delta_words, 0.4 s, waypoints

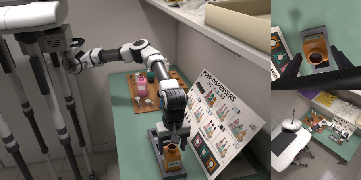R 98 579 524, 1 100 0, -99 1 -16, 72. Base. Camera 703, -3 52 86, 100 6 0

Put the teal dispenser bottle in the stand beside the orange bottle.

R left 1 up 43 away 33 tipaway 0 open 8 B500500500
